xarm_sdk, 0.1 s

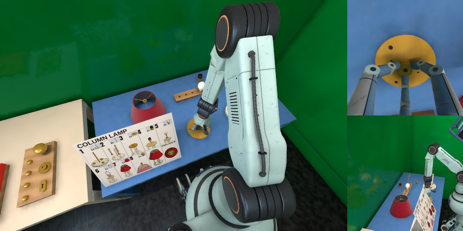R 320 -70 24, -1 0 -100, 66 75 -1, 25, tips 0 -21 146, 18 11 146, -18 10 146. Base. Head -18 61. Camera 35 189 793, 46 -15 -87, -31 -95 0
arm.set_servo_cartesian([319.6, -70.0, 23.7, -179.7, -0.4, 138.3])
arm.set_gripper_position(152)
arm.move_thumb(0.0, -20.7, 145.9)
arm.move_index(17.9, 10.8, 146.1)
arm.move_middle(-17.6, 10.3, 145.7)
base.move(0.0, 0.0, 0.0)
head.move(-18.3, 60.7)

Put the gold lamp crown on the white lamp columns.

arm.set_servo_cartesian([319.5, -69.8, 24.2, -179.7, -0.4, 138.3])
arm.set_gripper_position(63)
arm.move_thumb(0.0, -6.5, 139.1)
arm.move_index(0.2, -0.4, 135.5)
arm.move_middle(0.3, 0.2, 135.8)
base.move(0.1, 0.0, 0.0)
head.move(-18.1, 60.7)
